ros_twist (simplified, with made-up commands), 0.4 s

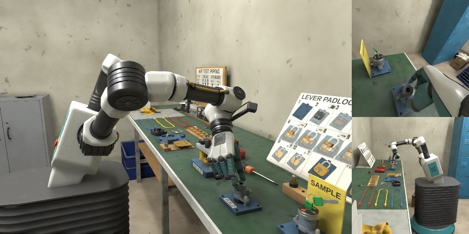R 444 -537 68, 26 -32 -91, -76 -65 1, 27, tips 15 18 125, 15 76 126, 7 43 73, -10 40 64, -22 39 59. Base. Camera 57 -1042 365, 37 91 -19, 93 -38 -2

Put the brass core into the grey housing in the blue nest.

twist: {linear: {x: 0.035, y: -0.011, z: 0.070}, angular: {x: 0.05, y: 0.06, z: 0.24}}
gripper: {position: 0.027}
thumb: {thumb_x: 0.000, thumb_y: 0.000, thumb_z: 0.000}
index: {index_x: 0.000, index_y: 0.000, index_z: 0.000}
middle: {middle_x: 0.000, middle_y: 0.000, middle_z: 0.000}
ring: {ring_x: 0.000, ring_y: 0.000, ring_z: 0.006}
little: {little_x: 0.000, little_y: 0.000, little_z: 0.000}
cmd_vel: {linear: {x: 0.000, y: 0.000}, angular: {z: 0.000}}
